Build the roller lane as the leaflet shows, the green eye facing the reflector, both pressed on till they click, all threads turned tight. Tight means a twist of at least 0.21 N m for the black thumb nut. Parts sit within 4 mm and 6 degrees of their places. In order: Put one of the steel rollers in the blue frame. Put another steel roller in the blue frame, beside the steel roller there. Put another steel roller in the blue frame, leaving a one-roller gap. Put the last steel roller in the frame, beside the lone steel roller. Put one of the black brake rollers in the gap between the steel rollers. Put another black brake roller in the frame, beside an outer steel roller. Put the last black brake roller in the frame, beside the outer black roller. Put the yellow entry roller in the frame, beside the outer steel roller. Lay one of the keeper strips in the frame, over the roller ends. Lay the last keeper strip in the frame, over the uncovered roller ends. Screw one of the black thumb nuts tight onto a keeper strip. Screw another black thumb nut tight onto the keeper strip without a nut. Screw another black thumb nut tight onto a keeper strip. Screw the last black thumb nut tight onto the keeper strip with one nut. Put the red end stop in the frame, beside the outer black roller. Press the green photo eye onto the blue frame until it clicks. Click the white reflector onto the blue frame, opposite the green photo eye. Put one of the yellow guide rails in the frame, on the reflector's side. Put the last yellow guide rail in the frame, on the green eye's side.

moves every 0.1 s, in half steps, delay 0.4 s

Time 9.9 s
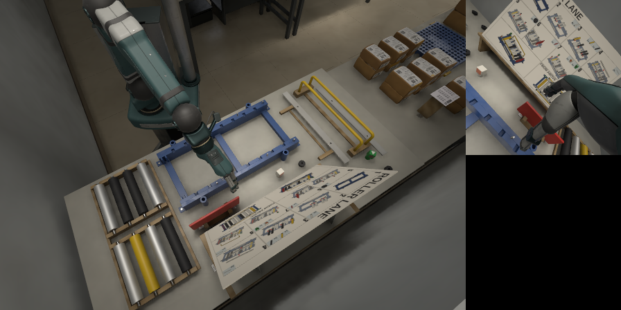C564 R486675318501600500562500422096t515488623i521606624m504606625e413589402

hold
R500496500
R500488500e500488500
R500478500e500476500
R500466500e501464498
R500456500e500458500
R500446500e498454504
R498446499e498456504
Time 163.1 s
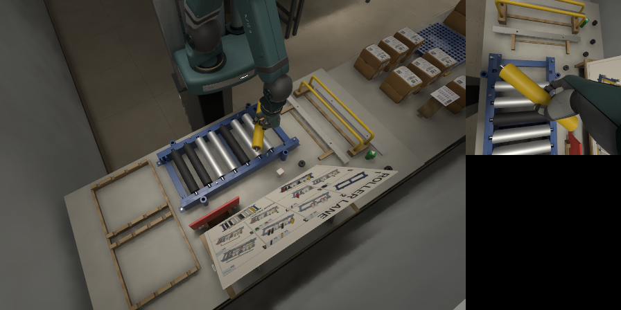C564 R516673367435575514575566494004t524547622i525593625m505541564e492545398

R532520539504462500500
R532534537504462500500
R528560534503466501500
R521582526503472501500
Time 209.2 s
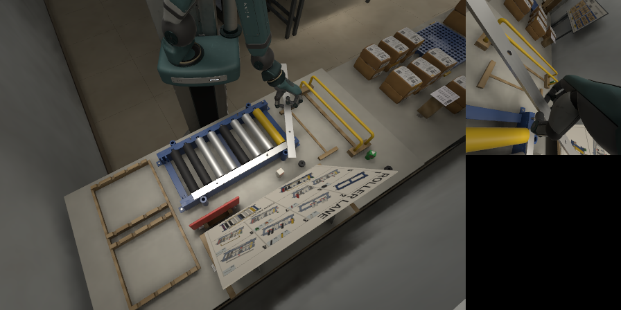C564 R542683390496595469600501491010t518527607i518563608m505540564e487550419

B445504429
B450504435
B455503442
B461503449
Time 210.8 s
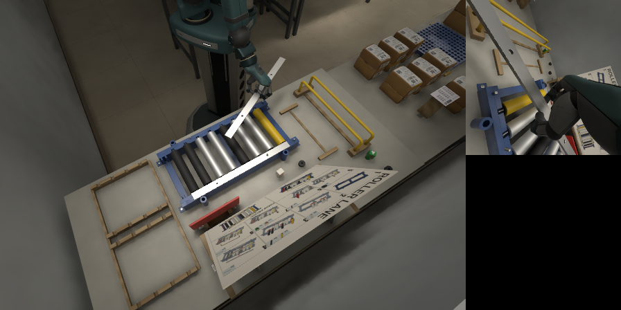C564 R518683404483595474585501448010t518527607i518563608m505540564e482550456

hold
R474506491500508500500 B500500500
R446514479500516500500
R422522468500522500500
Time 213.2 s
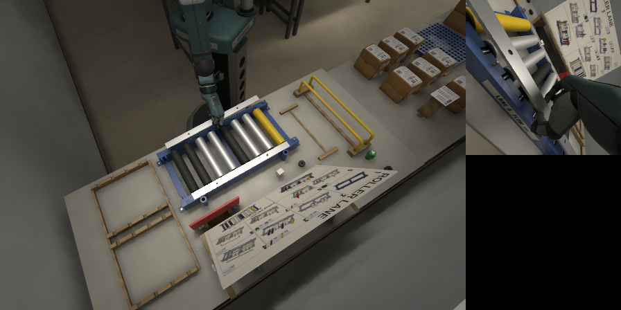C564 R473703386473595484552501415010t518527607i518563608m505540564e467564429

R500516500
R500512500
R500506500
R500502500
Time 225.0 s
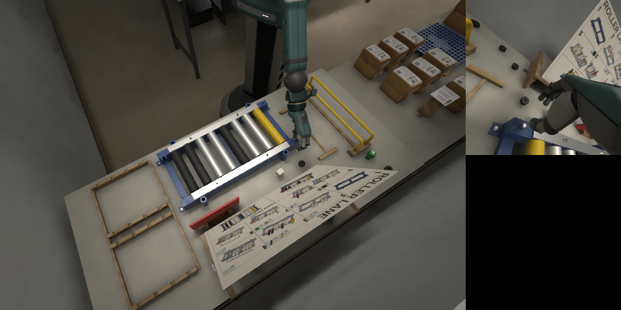C564 R560700355499599489521490403035t516523624i523573625m507573624e539597455

R500516500t500499500
hold
hold
hold
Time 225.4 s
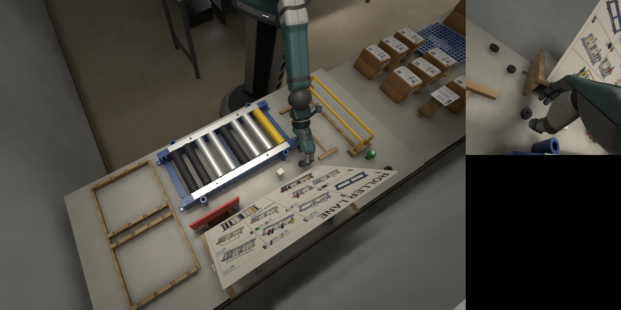C564 R563709349502599488518488402043t515518625i524576625m507576625e540609452

R503514494
R506528491
R506538489500498500500
R506538489
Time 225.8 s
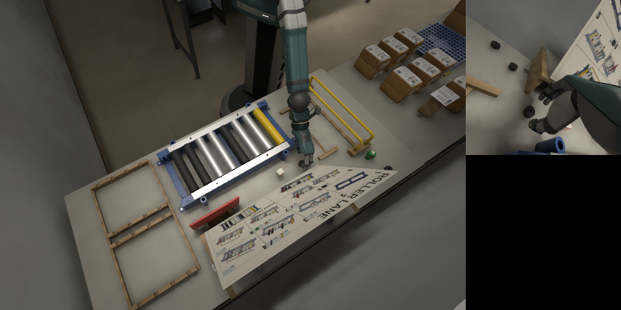C564 R563711349502599488518488402044t515518625i524576625m507576625e540609452

R503532494
R500522498
R500512500
hold
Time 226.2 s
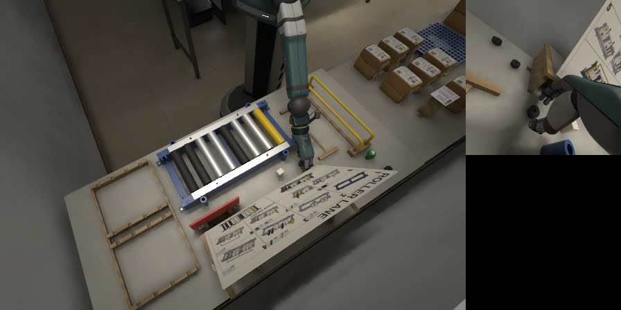C564 R565719346502599488519488403044t515518625i524576625m507576625e540618451

hold
Rt500505500i500496500m500495500
hold
Rt500505500i500496500m500495500
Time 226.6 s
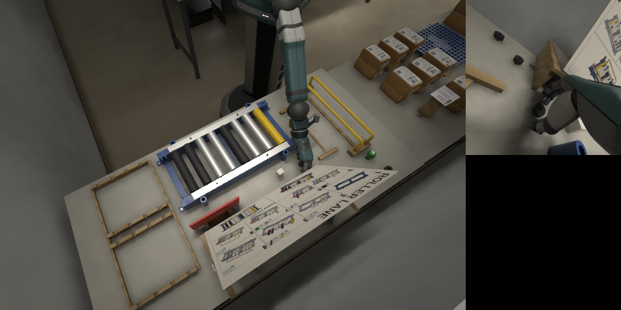C564 R565721346502599488519488403044t515517624i524576625m507576625e541621451

Rt500505500i500496500m500495500
Ri500496500m500495500
Rt500505500i500496500m500495500
Rt500505500i500496500m500495500
Rt500505500i500496500m500495500
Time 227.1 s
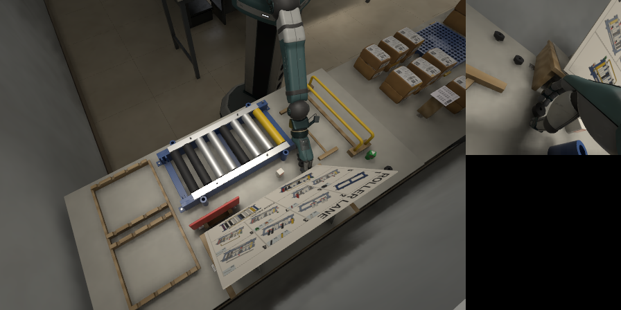C564 R565721346502599488519488403035t515522625i524572625m507571625e541621451

Rt500502500i500496500m500498500
Rt500500499i500496501m500501500
Rt500505499i500499500m500497499
Rt501513497i499497499m499493498
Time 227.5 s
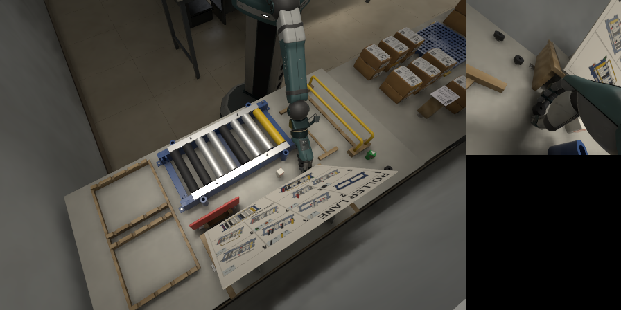C564 R565721346502599488519488403024t515527625i524567625m507565625e541621451

Rt501516496i499495498m499492497
hold
Rt501515496i499494498m500492497
hold
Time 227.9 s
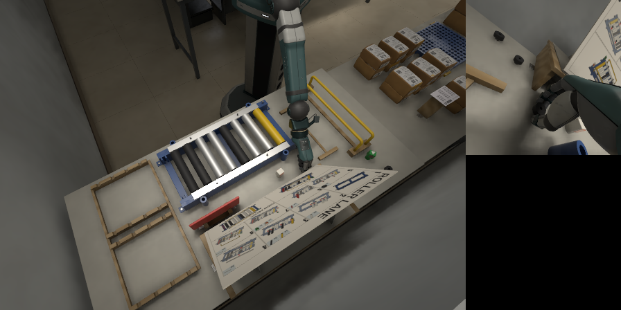C564 R565721346502599488519488403022t515527624i524565626m507564625e541621451

Ri499494498
hold
hold
R500484502
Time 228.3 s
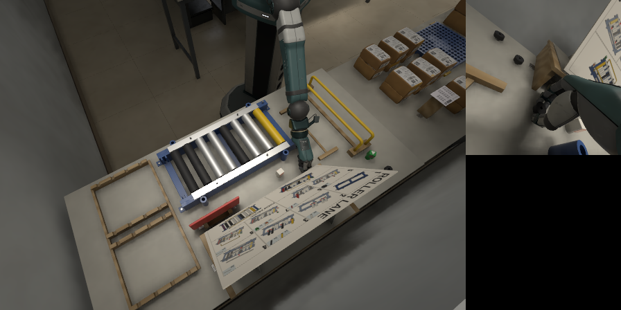C564 R565721346502599488519488403020t516529624i523565625m506563625e541621451

R497466506500500500500
R485446516
R471434530500502500500
R454428543500506500500
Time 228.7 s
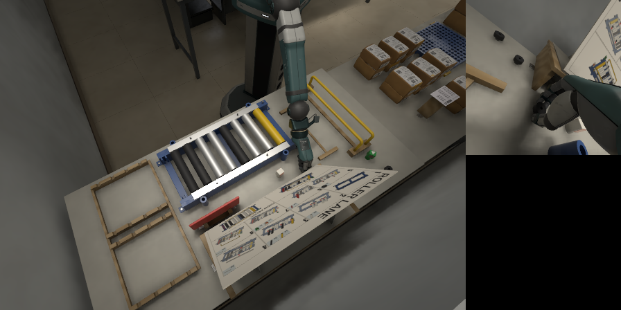C564 R565721346502599488519488403020t516529624i523564625m506563625e541620451

R441432551502508500500t500516495m500491497
R432438556502510500500t500518495i499493498
R427442559502510500500t501520494i499492498m499490496
R425448561502512500500m499489496
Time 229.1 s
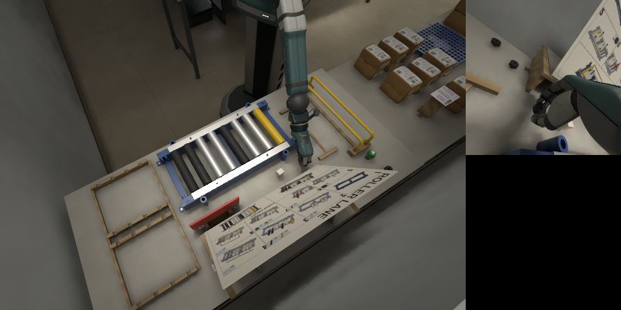C564 R561709351502599487518487402020t516529624i523564625m506563625e538602453

R421452562502512500500
R419462564502512500500
R416468565502514500500
R414478567500514500500
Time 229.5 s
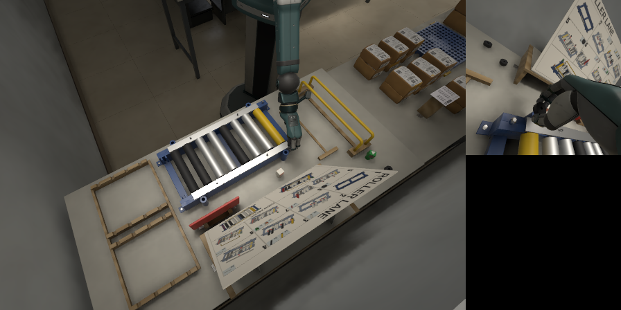C564 R547696362501599487511487401020t515529624i523565625m506564626e532583460

R412484567500516500500
R412494567502516500500
R412502567502518500500
R414512569502518500500
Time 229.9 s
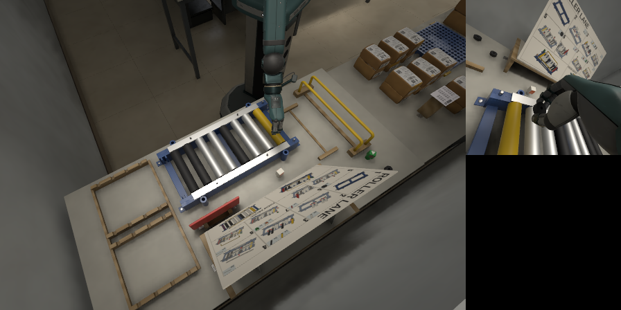C564 R530689376500599487501487401020t515529624i524564625m506563626e524571468

R414520565502518500500
R426528557500516500500
R440532545500512500500
R465530527
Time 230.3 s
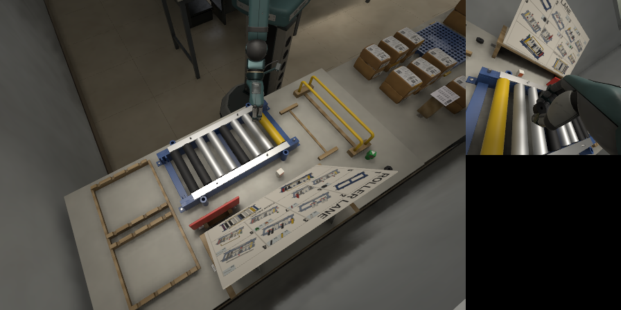C564 R513688390499599487489487401020t515529624i524564625m506563626e517565473

R484524512502502500500
R493514503
hold
R498500500500500500500
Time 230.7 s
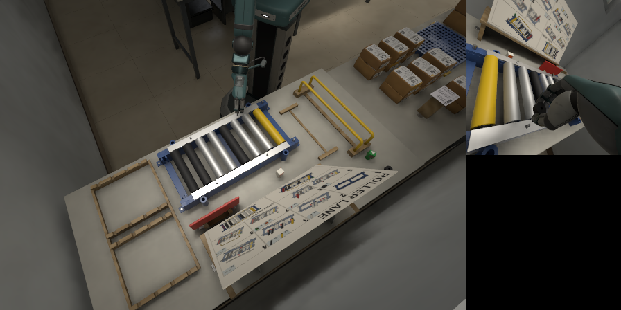C564 R499694400498599488479487403020t515529624i523564625m506563626e511566473

hold
R500502502
R501512504
R501522506
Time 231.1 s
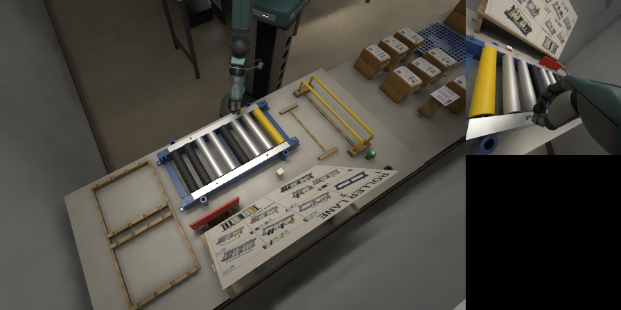C564 R498696401497599488479488403020t515529624i524564625m506563626e510567472

R501526504
R500520502498500500500
R500514502
R500510502
R500506500
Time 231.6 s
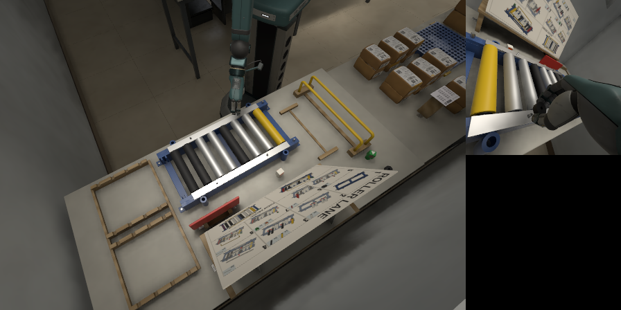C564 R499699402497599489479488403020t515529624i523564625m506563626e510570470

hold
hold
hold
R500504500t500514496i499493498m500491496
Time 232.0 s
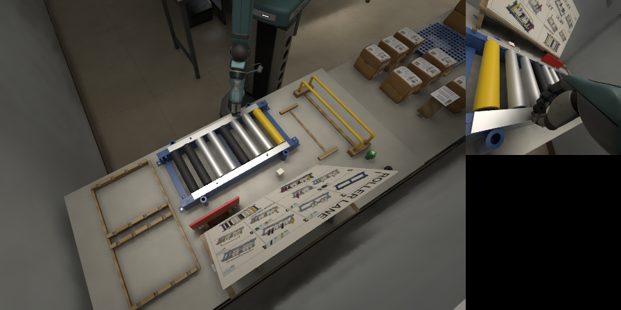C564 R498702402497599488478487403020t515529624i524565625m506564626e510572469

R500508500t500505499i500498499m500497499
Rt500499500i500501500m500501500
R500502500t500497500i500503500m500503500
R497500491506500499500t500495500i500505500m500504500
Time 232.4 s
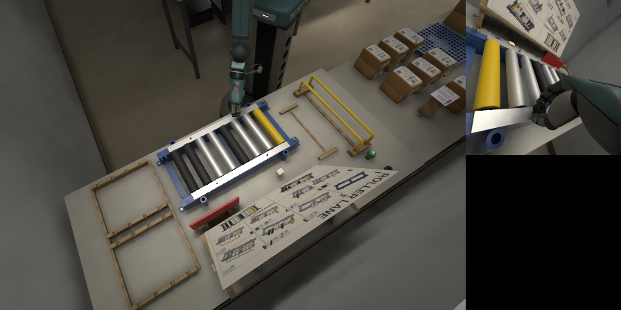C564 R498702402497599488478487403020t515529624i524565625m506564626e510572469

R493500481511500498500t500490500i500510500m500510499
R493498481t500492500i500507500
R499498484502500498500t500495500i500503500m500505500
R513500480500498500500
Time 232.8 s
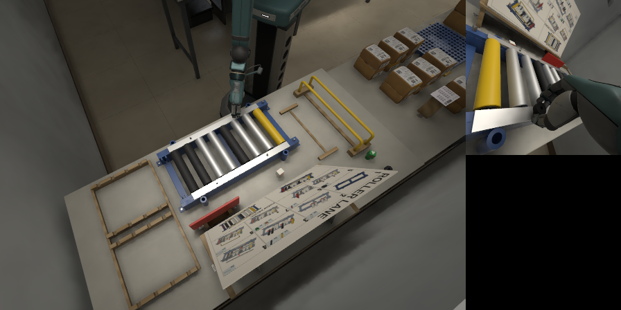C564 R498703402497599488478488403025t515527624i524567625m506567626e509573468

R523500471500494500500t500501499m500499500
R515500460t501505499
R499498455t501508499
R476498462498502500500t499511499
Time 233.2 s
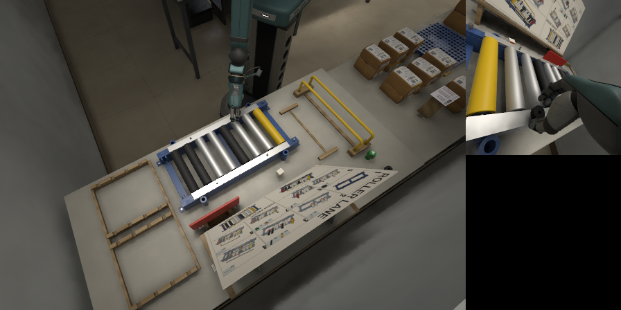C564 R498703398499600493478493403045t515515625i524575625m506575625e510573467

R461500477498506500500t496512499
R457500503500508500500t492509499
R465502525500506500500t493504500
R484502538500504500500t495500500
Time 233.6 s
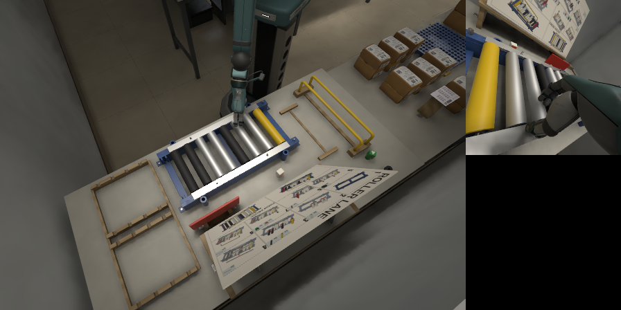C564 R499703390499600493480493402044t522515624i524574625m506574625e510576465

R503502543t499497501
R523500534500496500500t501495501
R537500520500492500500t503494501
R541500497500492500500t505495501
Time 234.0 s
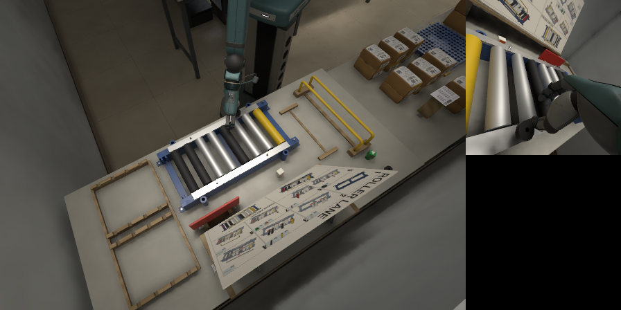C564 R492703392498600493475493403035t514525623i524574625m506574625e507576466

R538500476500492500500t508497501
R519500461t510502500
R498500453t507507500
R476500460500504500500t503510499
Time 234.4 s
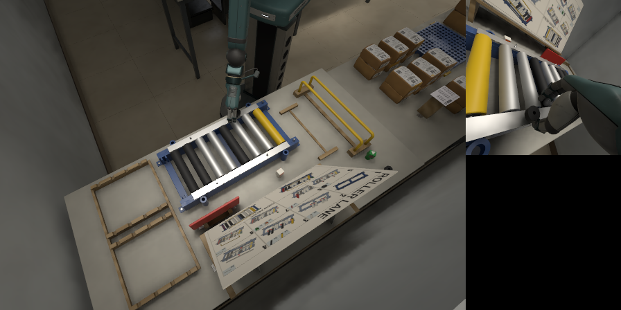C564 R497703398498600493478493403041t509518624i524574625m506574625e510573467

R462498475498506500500t498510499
R457500501498508500500t495508499
R464502524500508500500t492503500
R483502540t492499500
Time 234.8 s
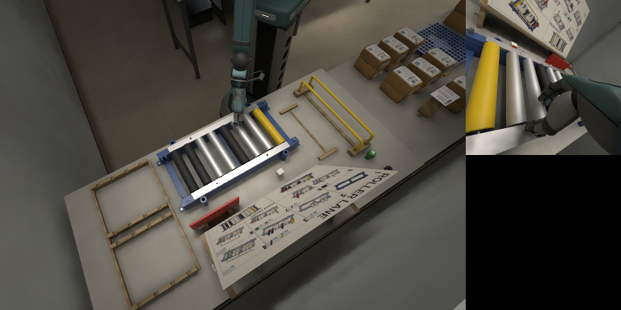C564 R499703390499600493480493402044t523515625i524574625m506574625e510576465

R503502545t493496501
R524502536500496500500t496493501
R537502520500494500500t499492501
R541502497500492500500t502492501
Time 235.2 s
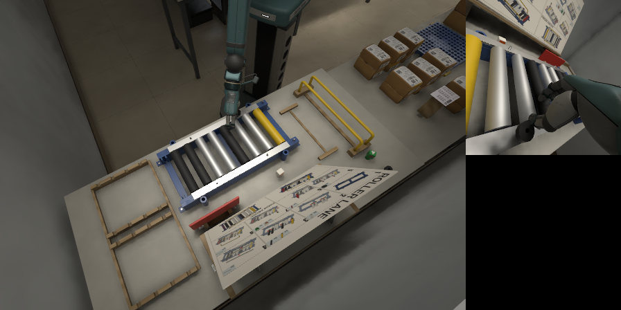C564 R492703392498600493475493403033t518527623i524574625m506574625e507575466

R538500476500492500500t507495501
R521500461t509500501
R498500451t509507501
R476500460500504500500t505511500
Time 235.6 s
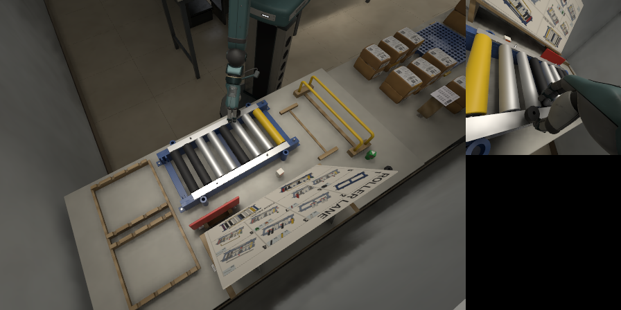C564 R497703398498600493478493403040t507519624i524574625m506574625e509574467

R460500475498506500500t500514499
R458500499498508500500t495511499
R464500522500506500500t493506499
R484500538500504500500t493501500
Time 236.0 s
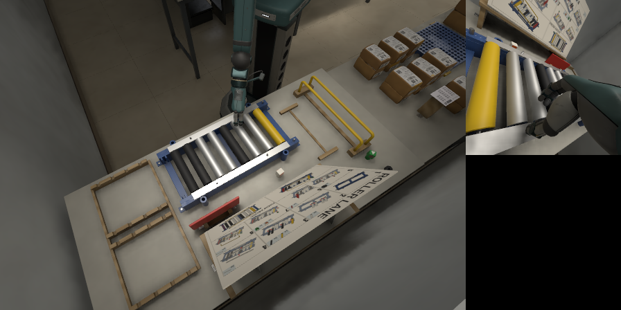C564 R500704391499600493481493402049t520511625i524574625m506574625e510576465

R503500543t494497500
R522502536500496500500t497494501
R537502522500492500500t499492501
R541502499500492500500t503491501
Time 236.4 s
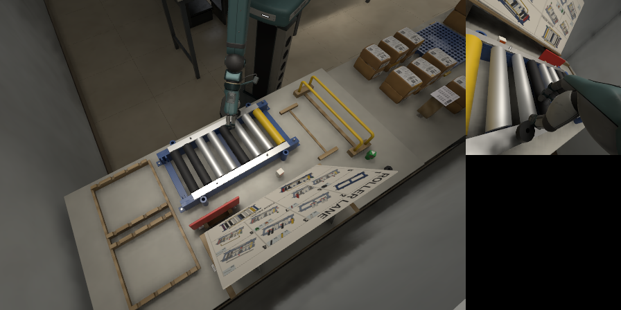C564 R492703392498600493475493403033t517526624i524574625m506574625e507576466

R538500476500492500500t507494501
R521500459t510499501
R500500451t510506500
R476498460498504500500t506511500
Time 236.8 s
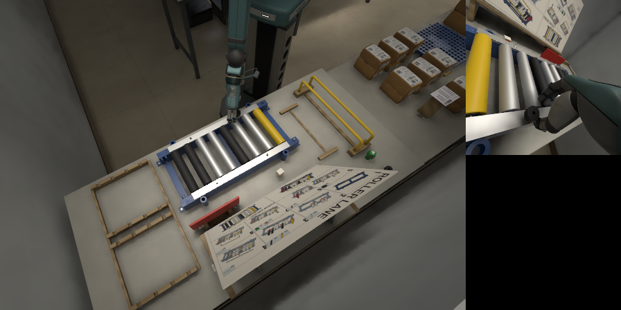C564 R497704398498600493478493403039t507520624i524574625m506574625e509574467

R460498475498506500500t500513499
R458500499500508500500t495511499
R464502522500508500500t492505499
R484502538t492500500
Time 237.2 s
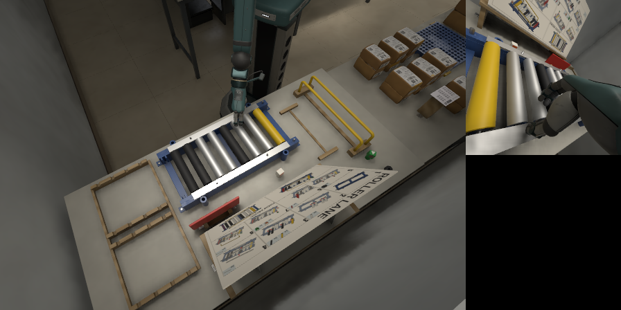C564 R500704391499600493481493402049t520511625i524574625m506574625e510576465

R503502543t493496501
R522502536500496500500t495493501
R537502522500494500500t499491501
R543502499500492500500t502491501
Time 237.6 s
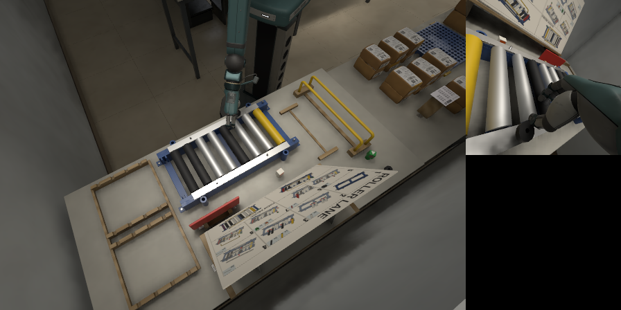C564 R492703392499600493475493403032t519527623i524574625m506574625e507576466

R538500476500492500500t507494501
R521500459500494500500t510499501
R500500451500498500500t509506501
R476498460500504500500t505511500
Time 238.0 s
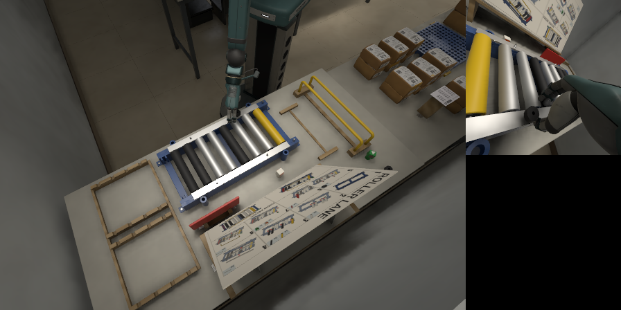C564 R497704398499600493478492403039t507520623i524574625m506574625e509574467

R460498475498506500500t500513500
R456498499498508500500t495511499
R462502520500508500500t492505500
R479502519t492500500
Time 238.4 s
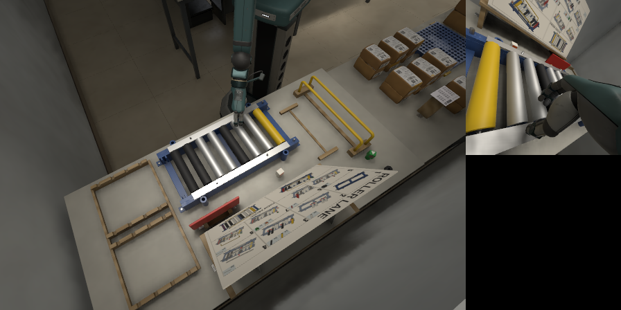C564 R500704391499600493481493402049t520510625i524574625m506574625e510576465

Rt494498500
Rt497496500
Rt500496500
R499500504
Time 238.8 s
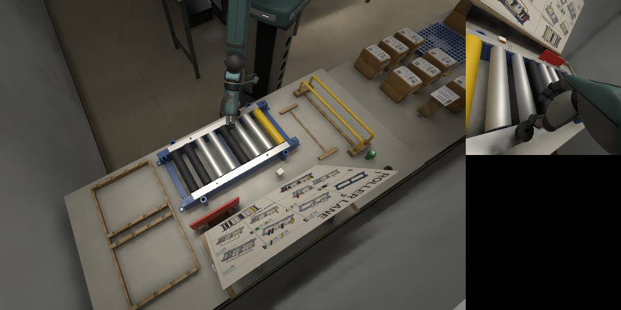C564 R492704392499600493475493403035t518524624i524574625m506574625e507576466

R503500519
R511500534t501499500
R525500534500496500500
R535500524500494500500t502497500
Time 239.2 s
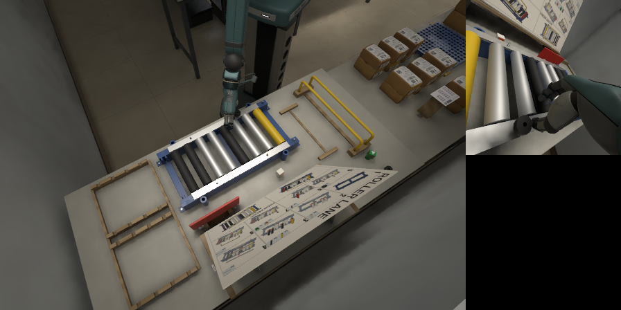C564 R492704392498600493475493403039t514521624i524574625m506574625e507576466

R529500511t504497501
Rt507499501
hold
Rt504502500
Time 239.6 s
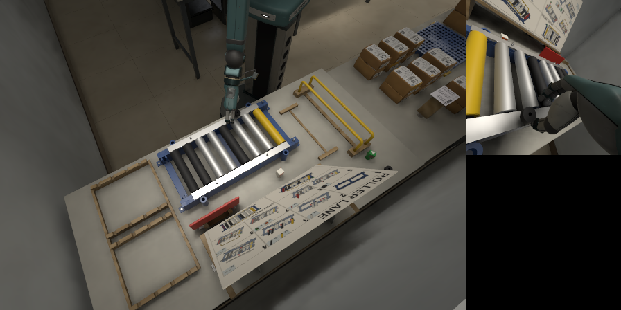C564 R495704398498600493477493403039t511521624i524574625m506574625e508574467

R503500496500500500500t503503500
R514500486500496500500t502504500
R525500474500494500500
R515498460t502507499
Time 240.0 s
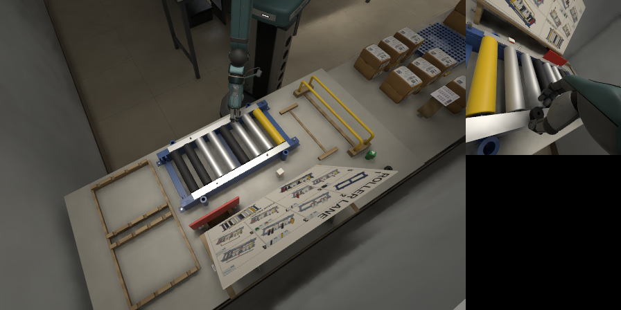C564 R497704399499600493478493403043t516516625i524574625m506574625e509573467

R502498454t501509499
R495498467t498510499
R496500487t497505499
Rt497501500
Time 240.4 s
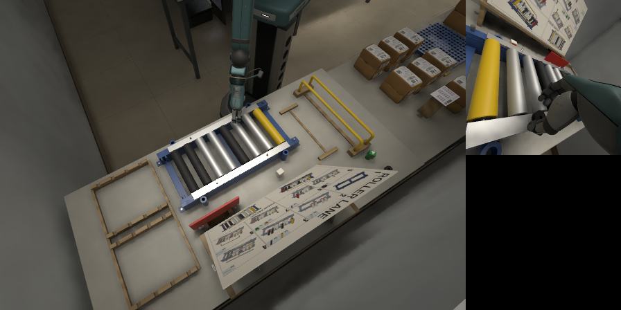C564 R501704395499600493481493402045t518514625i524574625m506574625e511575466

Rt498497500
R498500500
R483500495500502500500t499496500
R465500492500506500500
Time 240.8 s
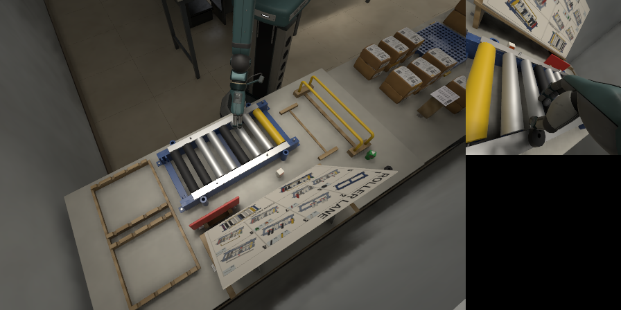C564 R500704390499600493481493402036t517523624i524574625m506574625e511576465

R459502505500508500500t497496500
R462502522500508500500t495495501
R478500521t496495501
R492500511t497495501
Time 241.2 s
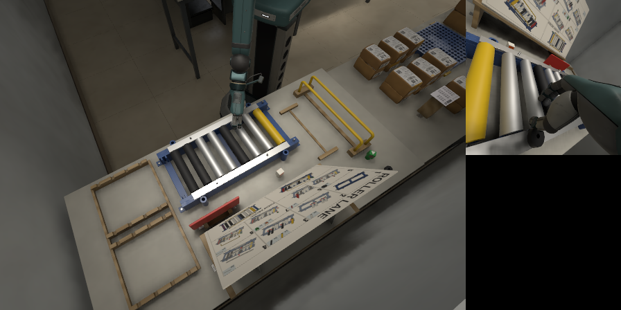C564 R498703389499600493479493402038t518522624i524574625m506574625e509577465

Rt499497500
Rt500498500
R499500504t501500500
R505500519t502501500
